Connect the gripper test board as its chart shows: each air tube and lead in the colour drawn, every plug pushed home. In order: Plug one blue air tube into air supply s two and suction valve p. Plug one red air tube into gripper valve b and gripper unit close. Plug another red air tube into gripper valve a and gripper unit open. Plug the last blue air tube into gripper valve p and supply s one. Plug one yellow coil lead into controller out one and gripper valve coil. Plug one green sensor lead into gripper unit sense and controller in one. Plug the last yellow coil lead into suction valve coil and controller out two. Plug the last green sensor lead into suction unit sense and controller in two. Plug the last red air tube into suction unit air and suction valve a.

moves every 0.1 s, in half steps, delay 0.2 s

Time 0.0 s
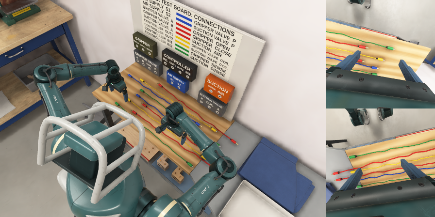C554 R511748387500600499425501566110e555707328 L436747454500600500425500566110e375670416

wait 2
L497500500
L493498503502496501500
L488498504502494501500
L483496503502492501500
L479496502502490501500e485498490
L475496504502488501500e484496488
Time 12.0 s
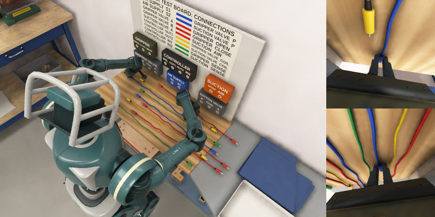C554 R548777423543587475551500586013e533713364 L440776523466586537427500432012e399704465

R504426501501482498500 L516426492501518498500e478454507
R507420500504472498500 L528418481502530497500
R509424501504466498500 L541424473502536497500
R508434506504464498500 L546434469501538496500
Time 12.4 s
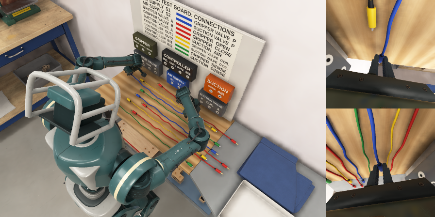C554 R549768423545587478546499589013e536708362 L442767522469587539422501437012e396699466

R507442507503464500500 L550440467501538496500
R506446509504464498500 L554444465501538496500
R504452512504464498500 L561450460501538496500
R502456514503464500500 L564456455501538496500e508476499
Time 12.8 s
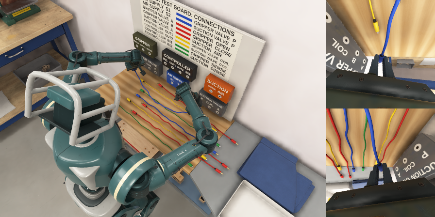C554 R550753424549587493522496597013e542700356 L451753516484587547408504461012e391692466

R499462519504464501500 L569462451501538496500
R496468519504464501500 L573468446501538496500
R492476521504464501500 L576478441499538494500
R492484521504464501500 L577486440499538494500
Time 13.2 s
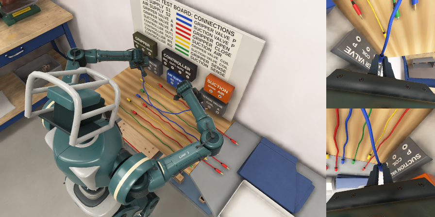C554 R551744427550586509495493600013e545695350 L465743507500586550401507488012e392688466

R490494525504464501500 L579498438498538496500e534496497
R487504525504464501500 L581506435498538496500e540498496
R485516524506466502500 L579518434498538496500e542508496
R484528523506466502500e508528486 L578530432499538494500e542520496
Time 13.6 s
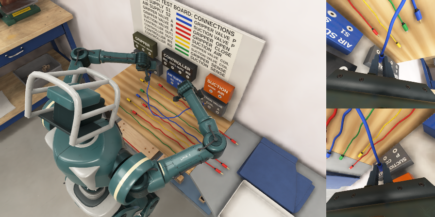C554 R549740432545586524470490595013e547693347 L481740494517586548402510515012e398687465

R480540520503464502500e504532488 L575542433499538494500e542524493
R478550521503464502500 L572554433496538495500e542530493
R482556522503466502500 L569560438496538495500e540534492
R488560521503470502500 L564562448496536495500e540534489
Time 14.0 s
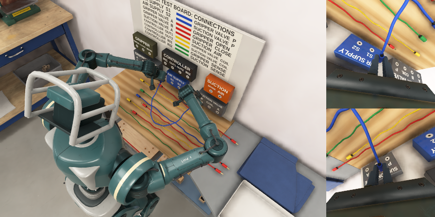C554 R545746437536586537446486583013e548698345 L498745480532586540410513542012e407690464

R497554522503476502500 L555556468498528496500
R505538523503482502500 L544540487498520499500
R504522515502490501500 L524522497498510499500
hold
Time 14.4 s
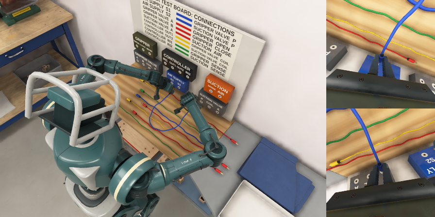C554 R543758441525585546430483569013e548704344 L512758470543586529424517562012e415697462

hold
R500500500500500500500
hold
hold
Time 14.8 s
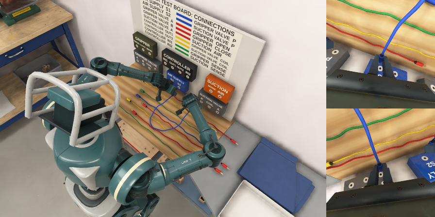C554 R543760443522585548427483566013e548706344 L515761470544586527427518566012e417699461

hold
hold
R511502498498500503500 L500496514
R520504497495500504500 L499492529500502500500
R520504502 L504494530
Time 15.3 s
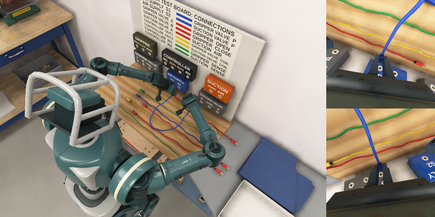C554 R543760443522585547427483566013e548706344 L515761470544586527427518566012e417699461

R513500509 L508498516
R509500511 L510500510
R510500510 L509500509
R509500509 L509500509
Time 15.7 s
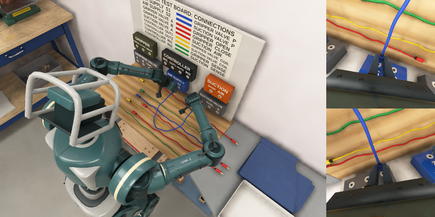C554 R547761444521587545427483566013e547706345 L516760475545586526427518566012e417699461

R509500509 L509500509
R507500510 L509500509
R509498509 L509500509
R505498506 L505500506
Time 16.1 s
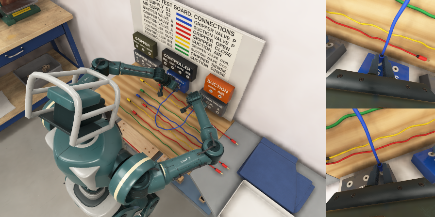C554 R549761446521587546427483566013e547706347 L517760477545586526427518566012e419700460

hold
hold
hold
R507500507 L507500507
R512500514 L512500514
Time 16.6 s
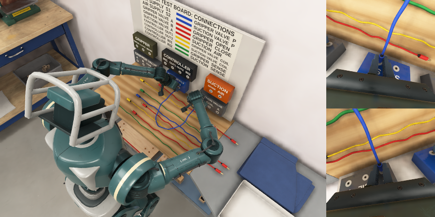C554 R550761447521587545427483566013e546706348 L518760478544586526427518566012e420700460

R514500518 L516500519
R514500518 L516500519
R514500515
R511500513 L511500513
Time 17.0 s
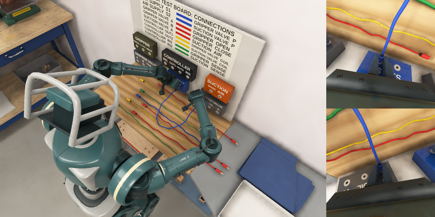C554 R551761449521587545427483566013e545706349 L519760479544586526427517566012e422700459

hold
hold
R504500505 L504500505
R500500500 L500500500
R498500499 L498500499
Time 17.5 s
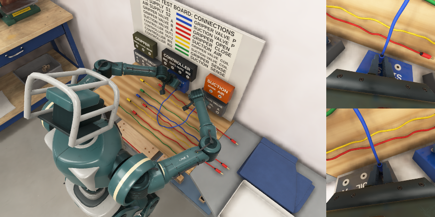C554 R551761449521587545427483566013e545706350 L520760480544586526427517566012e423701459

hold
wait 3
L498498499
R498498499
hold
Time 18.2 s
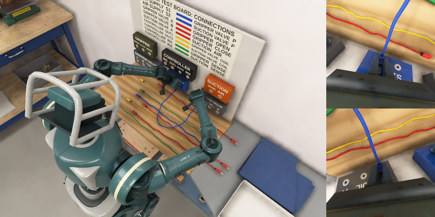C554 R552761449521586546427483566013e545706349 L520760480545585526427518566012e422701459

hold
R498498499500500500514 L498498496500500500515
R498498499500500500511 L498498496500500500512
hold
R501500498
hold
